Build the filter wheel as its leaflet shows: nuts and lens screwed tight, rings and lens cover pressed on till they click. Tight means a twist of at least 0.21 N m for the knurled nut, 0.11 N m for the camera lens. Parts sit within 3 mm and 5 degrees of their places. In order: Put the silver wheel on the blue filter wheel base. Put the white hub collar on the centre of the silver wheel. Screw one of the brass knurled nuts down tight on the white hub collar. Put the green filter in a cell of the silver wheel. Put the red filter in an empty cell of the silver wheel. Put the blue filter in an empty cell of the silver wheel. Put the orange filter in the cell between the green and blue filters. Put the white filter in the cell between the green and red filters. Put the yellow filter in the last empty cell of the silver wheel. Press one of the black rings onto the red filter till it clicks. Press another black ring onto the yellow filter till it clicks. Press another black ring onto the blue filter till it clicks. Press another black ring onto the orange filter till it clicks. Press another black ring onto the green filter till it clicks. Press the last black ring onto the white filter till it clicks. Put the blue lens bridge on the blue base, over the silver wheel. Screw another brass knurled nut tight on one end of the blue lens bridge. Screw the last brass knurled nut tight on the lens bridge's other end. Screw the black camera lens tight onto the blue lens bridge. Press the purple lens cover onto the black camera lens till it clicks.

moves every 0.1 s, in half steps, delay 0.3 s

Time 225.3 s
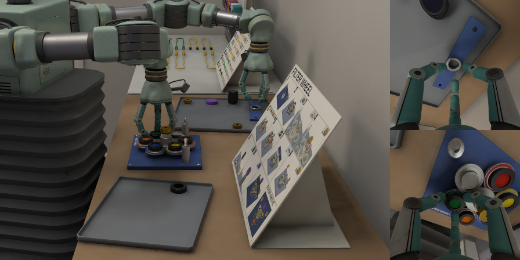C519 R475630619500600500500500400042t500470646i524513646m474515646e469555551 L553627699500600500557500582037t500527647i523487646m478487646e483561715

R498442492499490498500t500499500i501500500
R503426474499482498500
R509422449500474500500m499501500
R518430418500468500500
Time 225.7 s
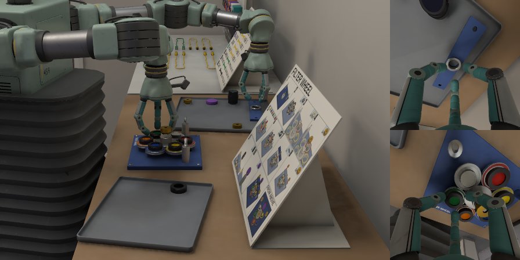C519 R475625619500600500502500400045t500470646i527516646m474515646e468552550 L553628699500600500557500582037t500527647i523487646m478487646e483561715

R525446392500462500500
R529468372500460500500
R530486365500460500500
R532502364500460500500
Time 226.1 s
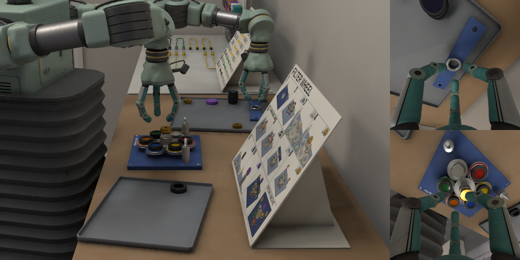C519 R478613605501600500522500402046t500469646i527515646m473516646e463542540 L553627699500600500557500582037t500527647i523487646m478487646e483561715

R530514365500460500500
R531522367498460501500
R531528367498460501500
R531532367498460501500
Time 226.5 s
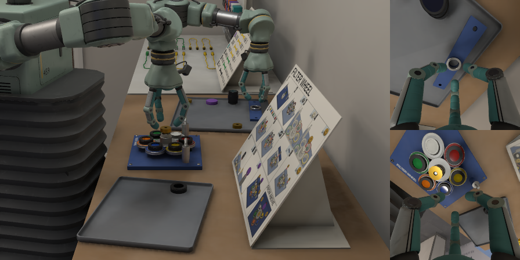C519 R483613585500600500541500409046t500470646i527515646m473516646e454540522 L553627699500600500557500582037t500527647i523487646m478487646e483561715

R530538370500460500500
R527540382499462498500
R522540400499466498500
R517534425499474498500
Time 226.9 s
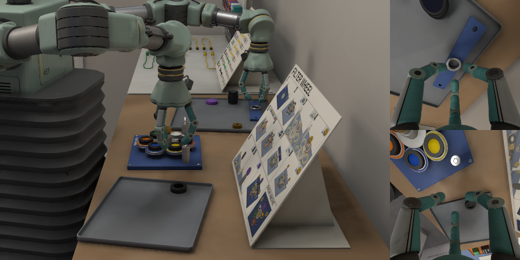C519 R488619564500600500560500420046t500469646i527515646m473516646e445543510 L553627699500600500557500582037t500527647i523487646m478487646e483561715

R510528448500482500500
R506518471500490500500
hold
hold
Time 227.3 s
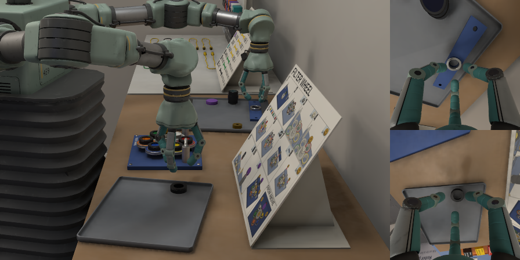C519 R492625549500600500573500431046t500470646i527515646m473516646e441547504 L553627699500600500557500582037t500527647i523487646m478487646e483561715

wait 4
R496496502
hold
hold
hold
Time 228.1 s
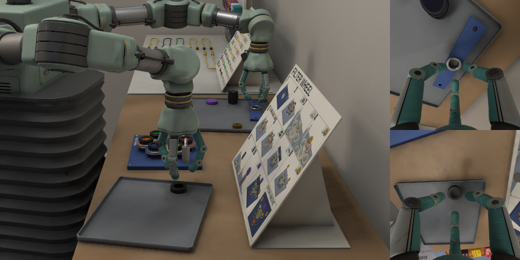C519 R492627548500600500574500433046t500469646i527515646m473516646e440547503 L553627699500600500557500582037t500527647i523487646m478487646e483561715

R497502499
R497516499
R497534499
R497544499
R497544499
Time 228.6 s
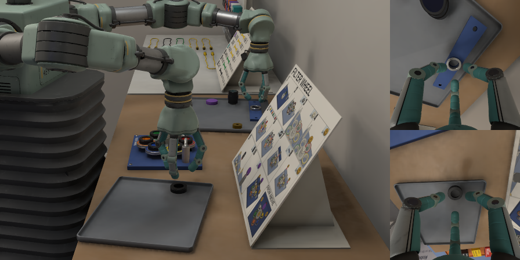C519 R492627548500600500574500433046t500469646i527515646m473516646e440548503 L553627699500600500557500582037t500527647i523487646m478487646e483561715

R498534501
R497526499
R498518501
R497514499
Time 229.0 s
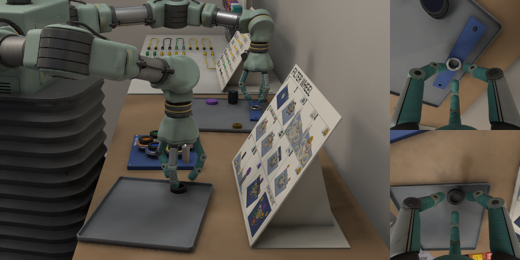C519 R492634548500600500574500433046t500469646i527515646m473516646e441552503 L553627699500600500557500582037t500527647i523487646m478487646e483561715

hold
hold
hold
Ri499500500
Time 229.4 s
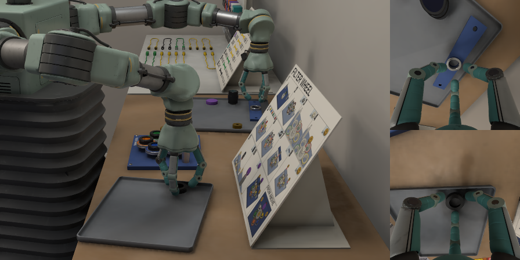C519 R492637548500600500574500433046t500470646i527515646m473516646e442554504 L553627699500600500557500582037t500527647i523487646m478487646e483561715

hold
Rt500504500i496498500m503498500
hold
Ri496498500m503498500
Rt500504500i496498500m503498500
Rt500504500i496498500m503498500
Rt500501500m503498500
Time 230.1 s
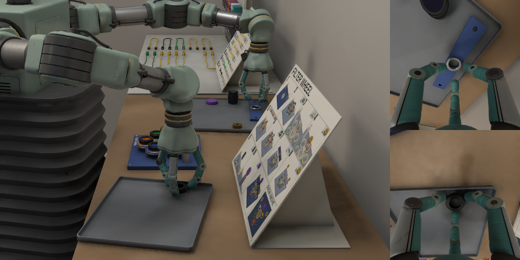C519 R492637548500600500574500433039t500473646i524514646m476514646e442554504 L553627699500600500557500582037t500527647i523487646m478487646e483561715

Rt500501499i497498499
Rt500506497i491495496m509495496
Rt500512495i485491493m514492493
Rt500513495i484491492m516491492
R498492501m515492494
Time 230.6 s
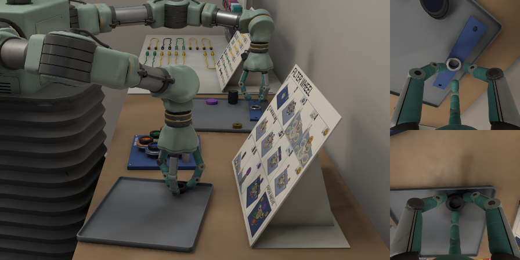C519 R492637548500600500574500433035t500475646i522513646m478513646e442554503 L553627699500600500557500582037t500527647i523487646m478487646e483561715

R498482501
R501470506m514491494
R506462517500498500500
R518458538500496500500
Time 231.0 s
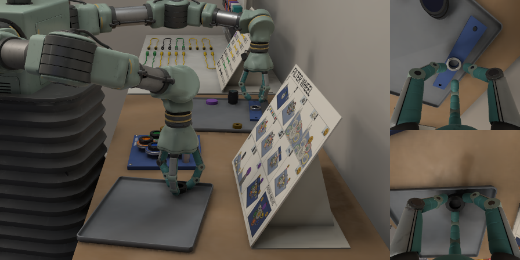C519 R492636548500600500574500433033t500476646i522512646m479513646e442554504 L553627699500600500557500582037t500527647i523487646m478487646e483561715

R530456561500494500500
R539454585500492500500
R547452600500490500500
R549452610499490498500
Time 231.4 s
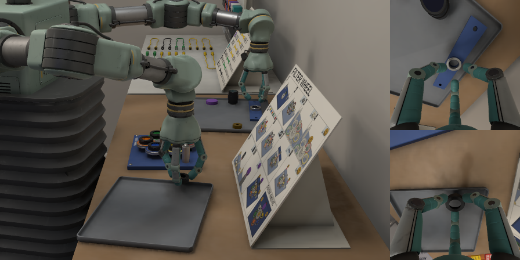C519 R495631553500600500575500434033t500476646i521512646m478513646e445550507 L553627699501600500557500582037t500527647i523487646m478487646e483561715

R547456615499490498500
R544472621499490498500
R536494623500488500500
R526510625500488500500
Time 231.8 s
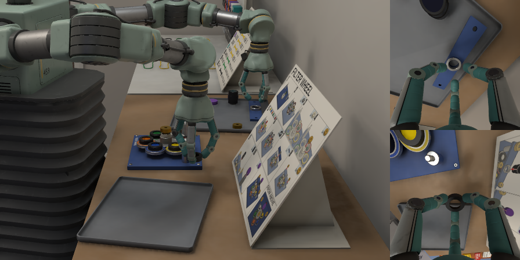C519 R503623570500600500579500438033t500476646i521512646m478513646e455546521 L553628699500600500557500582037t500527647i523487646m478487646e483561715

R513512627502488499500
R495508627502490499500
R472502625502490499500
R446500613502490499500
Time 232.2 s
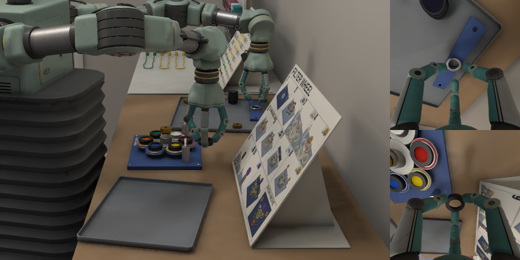C519 R509624593500600499583500444033t500476646i521512646m478513646e464547539 L553628699500600500557500582037t500527647i523487646m478487646e483561715

R425498597499490498500
R414498575
R415496555500496500500
R426496536
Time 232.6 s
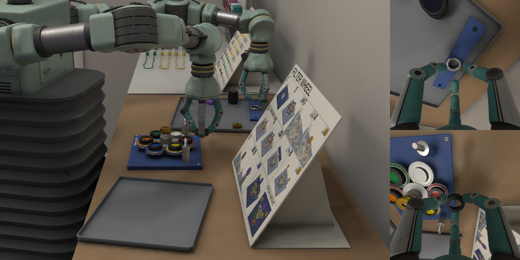C519 R503624611500600500586500449033t500476646i521512646m478513646e468547551 L553628700500600500557500582037t500527647i523487646m478487646e483561715

R442498522
R459498511
hold
hold
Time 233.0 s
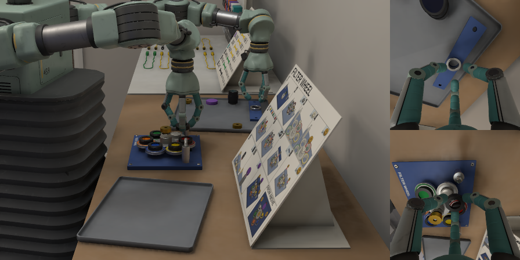C519 R490624619500600499587499450033t500476646i521512646m478513646e468546554 L553627699500600500557500582037t500527647i523487646m478487646e483561715

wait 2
R497506499
R497516499502500499500
R497522499
R499522498
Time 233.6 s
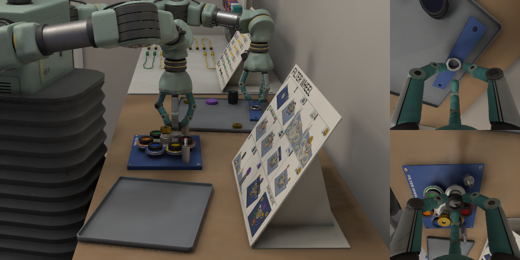C519 R488624619500600500587500450033t500476646i521512646m478513646e468546555 L553627699500600500557500582037t500527647i523487646m478487646e483561715

R499518498
R497518499
R497516499
R497516499
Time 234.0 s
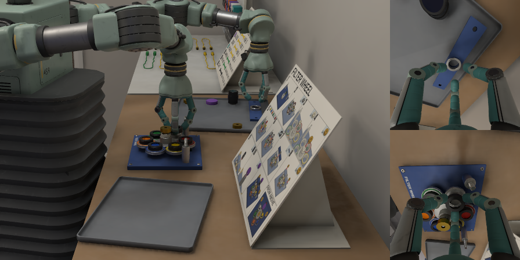C519 R488628619500600500587500450033t500476646i521512646m478513646e469549554 L553627699500600500557500582037t500527647i523487646m478487646e483561715

hold
hold
R497504499
hold
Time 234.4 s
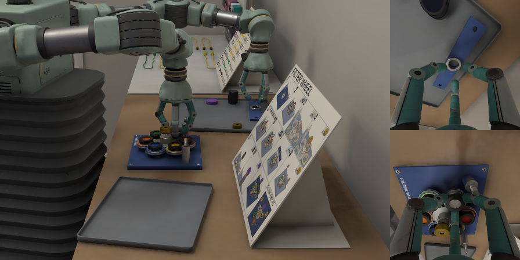C519 R488631620500600500587500450033t500476646i521512645m478512646e469551555 L553627699500600500557500582037t500527647i523487646m478487646e483561715

hold
Lt500503501i503499501m497498501
Lt500516504i514492504m486492504
Lt500532505i531482505m469482505
Lt500548500i541476501m458476501
Li536479496m464479496
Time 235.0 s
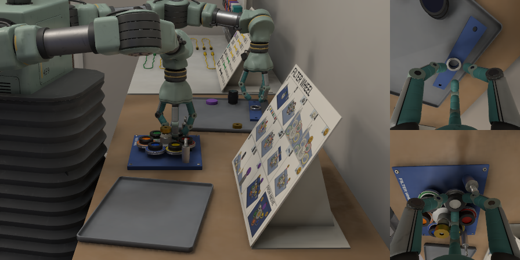C519 R488631619500600500587500450033t500476646i521512645m479512645e469551555 L553627699500600500557500582040t500528647i524486647m476486647e483561715

Lt500526495
Lt500511496
hold
hold
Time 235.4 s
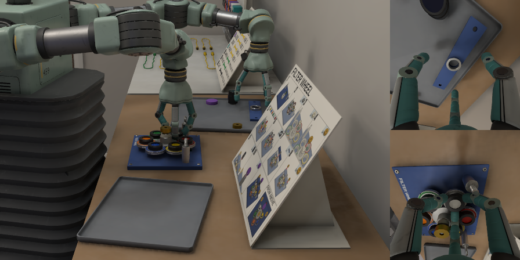C519 R488631619500600500587500450033t500476646i521512645m479512645e469551555 L553627699500600500557500582140t500578649i568461648m433461648e483561715

R497498499500500500500 Lt500499500
Lt500499500
hold
hold
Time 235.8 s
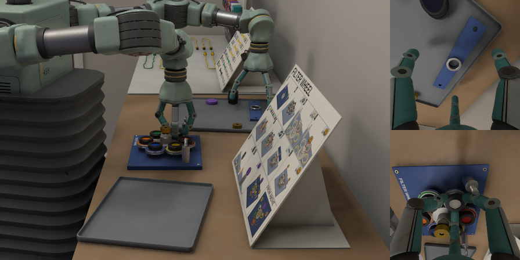C519 R488631619500600500587500450033t500476646i521512645m479512645e469551555 L553627699500600500557500582142t500583646i571459647m430459646e483561715

R497498499
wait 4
Ri486492494m514490493
hold
hold
Rt500509497i489493495m511492495 L495500498t500496500i497502500m503502500
R497496499t500504499i496497499m504497499 L495502498t500488500i490506500m510506500
R497490499t500499500i501500500m499500500 Lt500488500i490506500m511506500
R497482499t500498500i502501500m498501500 Lt500490500i491506500m510506500
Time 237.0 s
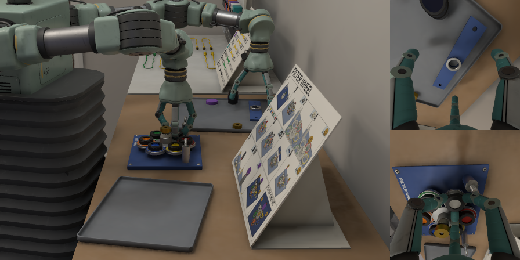C519 R488631619500600500587500450033t500476646i521512646m478512646e469550555 L553627699500600500557500582142t500581647i570459647m430459646e483561715

R496464497502502499500t500497500i502502500m497501500 Lt500493500i491505500m510506500
R496446493502504499500 Lt500495500i490505500m510506500
R495428480500508500500t500498500i502502500m499501500 Lt500495500i490505500m510506500
R493416463500512500500t500498500i502501500m499501500 Lt500494500i491505500m510506500
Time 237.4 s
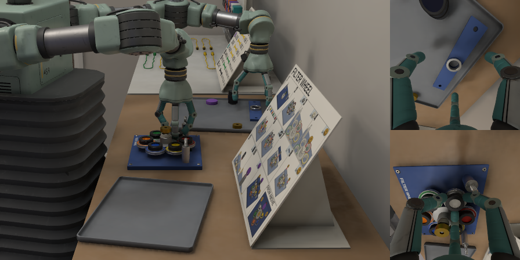C519 R488628620500600500587500450038t500473646i523513646m476513646e469549555 L553628699500600500557500582118t500567647i558467647m443467647e483562715

R492412437500514500500t500498500i502501500m499501500 Lt500493500i491506500m510506500
R488416412501516502500t500498500m498501500 Lt500492500i490506500m510506500
R488426393501518502500 Lt500491500i490506498m510506495
R487438382500518500500 Lt500491500i490506494m510506491
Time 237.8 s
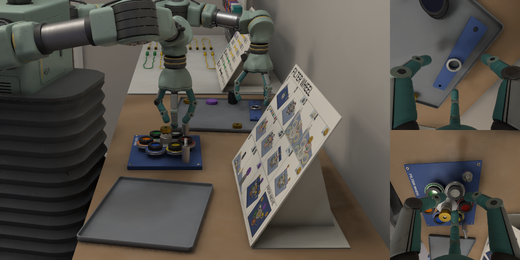C519 R488618616501600500584500446042t500471646i525515646m475514646e466540549 L553628699500600500557500582098t500561647i548472647m454473647e483562715

R486450376500518500500i501501501 Lt500491500i490506490m511506487
R484460372498518501500 Lt500491499i489506488m509505490
R483468370498518501500 Lt500488492i495503493m504502494
R484474367498518501500 Lt500488489i497502495m502502498
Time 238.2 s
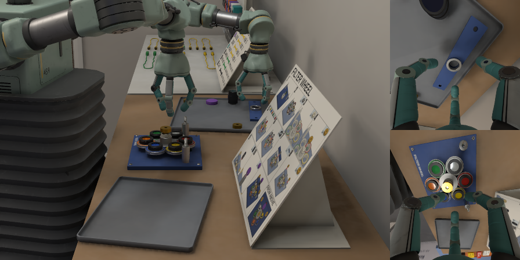C519 R486605596501600501578500437045t500469646i526515646m473515646e457533532 L553628699500600500557500582067t500549647i534481642m468482639e483562715

R484480367500518500500 Lt500488488i498501498
R486482367500518500500 Lt500491496i497502498m504502499
R483488366500518500500 Lt500493502i490506495m511506495
R483492366500518500500 Lt500503503i499500500m500499500
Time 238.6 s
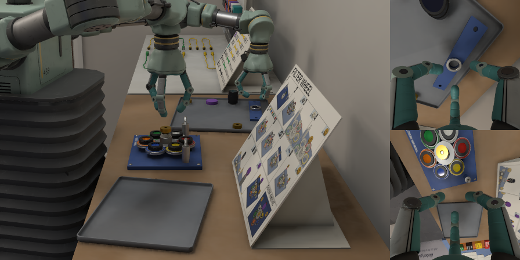C519 R484601578500600500572500430046t500469646i527516647m473515646e446531515 L553628699500600500557500582050t500536638i528484634m473485633e483562715

R483496366498518501500 Lt500501496m497498501
R485500369498518501500 Lt500502496
R488504379498516501500 Lt500498496
R488510393500514500500
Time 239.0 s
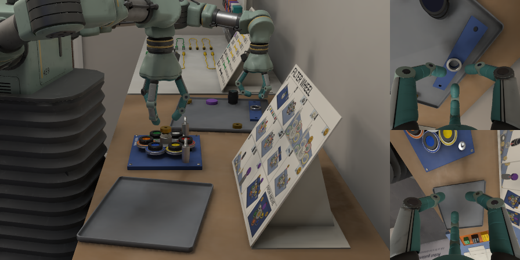C519 R481599555500600501564500423046t500469646i527516647m473515646e432533501 L553628699500600500557500582039t500531638i522487631m478487631e483562715

R491512418500512500500 Li501500500
R491514440
R495510467498506501500
hold
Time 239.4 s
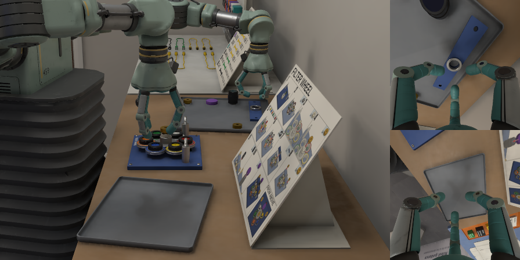C519 R479601534500600501556501417046t500469646i527516647m473515646e421536493 L553628699500600500557500582044t500530633i525485633m474485632e483562715

hold
hold
hold
L494516501500498500500
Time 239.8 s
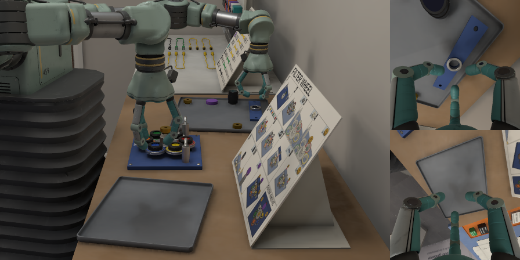C519 R478602530500600501554501416046t500469646i527516647m473515646e419537492 L553628699500600500557500582044t500530633i526485633m474485632e483562715

L490534503
L490546503
L494544501500498500500
L496536502
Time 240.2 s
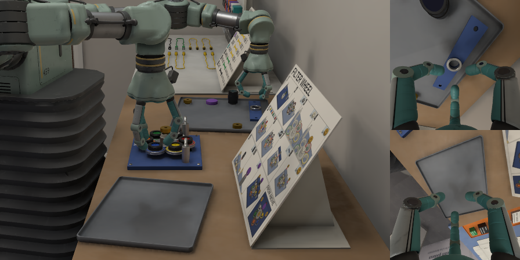C519 R478602530500600500554500416046t500469646i527516647m473515646e419537492 L552629699500600500556500583044t500530633i526485633m474485632e483563715

L497526499
L496518500
L497512499
hold
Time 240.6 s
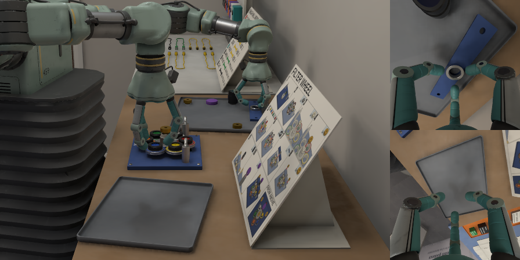C519 R478602530500600500554500416046t500469646i527516647m473515646e419537492 L552637700500600500556500583044t500530633i526485633m474485632e483567715

hold
L496500500
hold
hold
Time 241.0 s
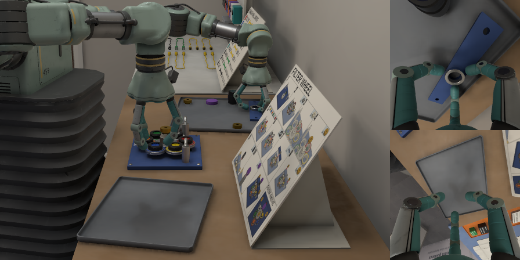C519 R478602530500600500554500416046t500469646i527516647m473515646e419537492 L552639700500600500556500583044t500530633i526485633m474485632e483568715

Lt500495500i496502500m503502501
Lt500494500m504502500
Li496503500
Lt500496500i496503500m504503500
Lt500502500i499500500m504502500
Lm504502500
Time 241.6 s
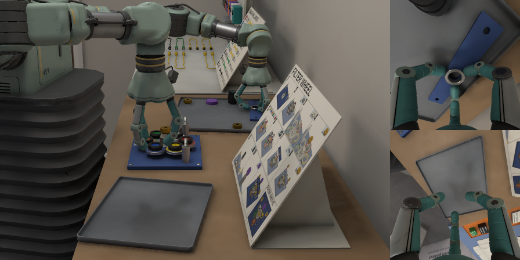C519 R478602530500600500554500416046t500469646i527516647m473515646e419537492 L552639700501600500556500583036t500525632i523487633m477487632e483568715

Lt500498499i494503497m504502498
L496494500t500493496i489507493m509505494
L496486502t500489494i484509490m513508491
L496472500500506500500t500492496i487508492m511506493
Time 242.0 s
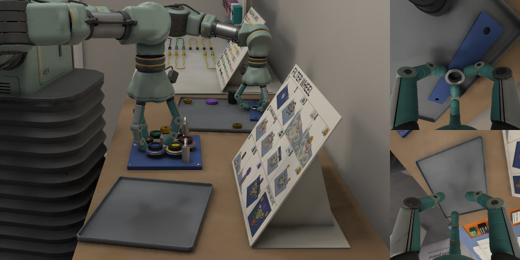C519 R478602530500600500554500416046t500469646i527516647m473515646e419537492 L552639699500600500556500583035t500526632i522487633m479488632e483568715

L494460496500512500500t500494498i489506494m508504496
L489452486500526500500
L482448473500538500500t500493497i489507493m509504496
L472450456500552500500t500492496i487508492m510505495
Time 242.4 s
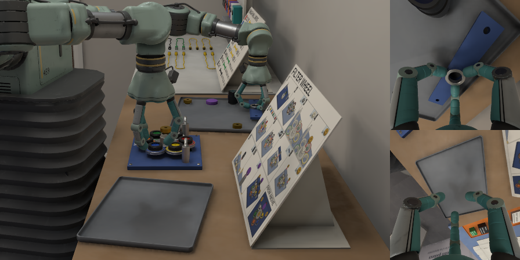C519 R478602530500600500554500416046t500469646i527516647m473515646e419537492 L552637699500600500558500582032t500525632i521487633m480489631e483566716

L464452444500560500500t500491495i486509490m512506493
L458460436500564500500i485509490
L456464433500564500500
L455470431500566500500
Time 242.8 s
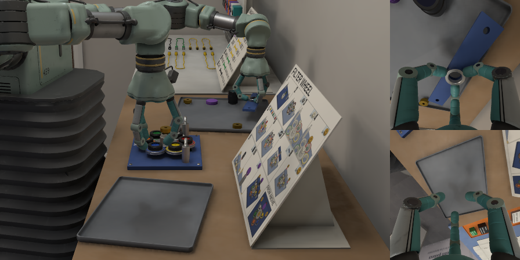C519 R478602530500600500554500416046t500469646i527516647m473515646e419537492 L547628692500600500580500561032t500524632i521487633m480489631e482561718

L455474431500566500500
L454476429500566500500
L454478429498564501500
L456480428498566501500
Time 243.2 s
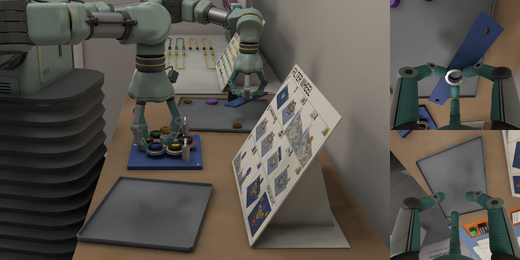C519 R478602530500600500554500416046t500469646i527516647m473515646e419537492 L540624681501600500596499527032t500524632i521487633m480489631e481557720

L456480428500566500500
L456482428500566500500
L454484429500564500500
L454484429500564500500
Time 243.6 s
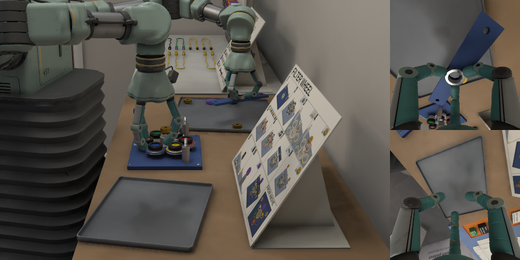C519 R478602530500600500554500416046t500469646i527516647m473515646e419537492 L534621671500600500600500494032t500524632i521487633m480489631e481554718

L453486427500566500500
L453486427500566500500
L453488427500566500500
L454488429498564501500
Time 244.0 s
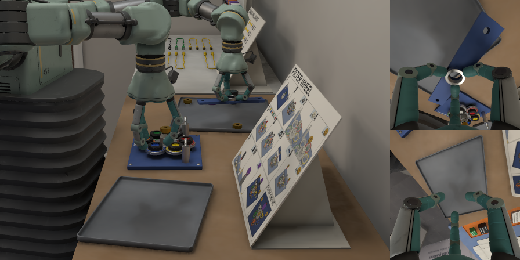C519 R478602530500600500554500416046t500469646i527516647m473515646e419537492 L526619657501600500588500453032t500524632i521487633m480489631e483551714

L454488429498566501500
L456490428500566500500
L454490429500566500500
L454492429500564500500i485509489m512505494
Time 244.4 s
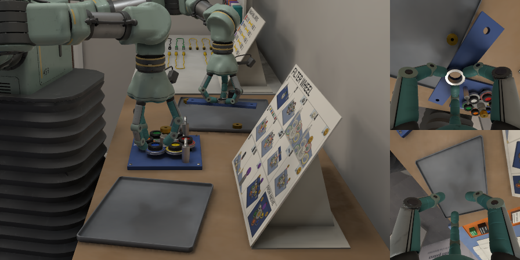C519 R478602530500600500554500416046t500469646i527516647m473515646e419537492 L519618647500600500569500427032t500524632i521487633m480489631e485549708

L454492429500564500500
L453494427500566500500
L454494429500566500500
L454494429498566501500
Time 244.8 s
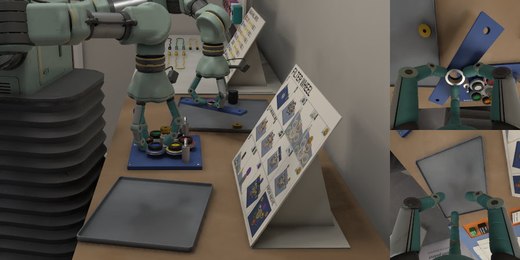C519 R478602530500600500554500416046t500469646i527516647m473515646e419537492 L512617635500600500537500407032t500524632i521487633m480488631e487547700

L454494429498564501500
L454496429500564500500
L457498430500564500500
L459502435500560500500
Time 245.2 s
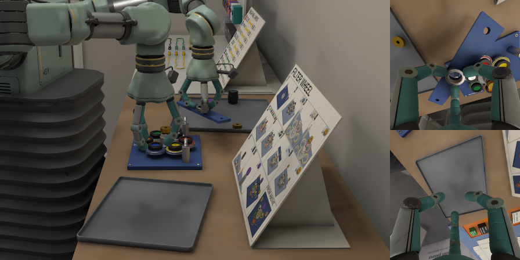C519 R478602530500600500554500416046t500469646i527516647m473515646e419537492 L504617623500600500500500400032t500524632i521487633m480488631e489545691

L464504444500552500500
L471506459500542500500
L479506470498530501500
L486504485498518501500
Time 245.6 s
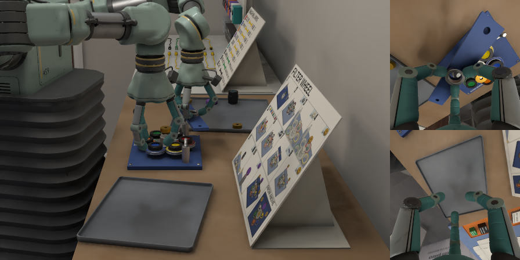C519 R478603530500600500554500416046t500469646i527516647m473515646e419537492 L498617611500600500465500406032t500524632i521487633m480488631e490544680

L493500495
Li484509488
hold
hold
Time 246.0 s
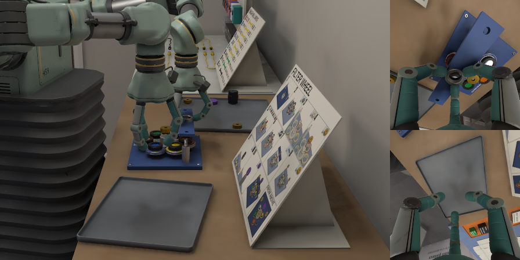C519 R478602530500600500554500416046t500469646i527516647m473515646e419537492 L495618607500600500453500412032t500524632i521487633m480488631e490545676

hold
hold
L500498504
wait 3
L496502506499502498500
L497506508498504496500
